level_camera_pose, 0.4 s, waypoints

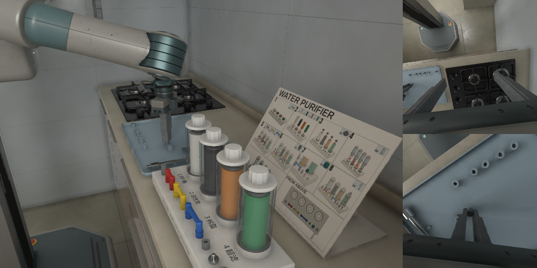R -137 495 1088, 0 100 0, 31 0 95, 15. L -472 81 1530, 0 100 0, -38 0 93, 128. Base. Camera 532, 0 40 91, 100 1 0
R466624522500600500531500595015 L382520633500600500462500593128 B500500500

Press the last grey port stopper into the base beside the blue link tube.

R466612520500600500531500595000
